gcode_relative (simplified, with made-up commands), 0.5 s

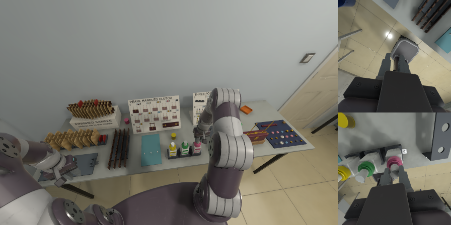R 403 -322 173, 0 0 -100, -10 -99 0, 23. L 305 363 300, 0 0 -100, 31 -95 0, 22. Base. Camera 19 -19 916, 67 -17 -72, -24 -97 0

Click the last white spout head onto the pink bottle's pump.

T1 G91 G1 X-0.4 Y-0.2 Z-5.1 A0.0 B0.0 C0.0 S0.0
T2 G91 G1 X-1.0 Y1.1 Z0.0
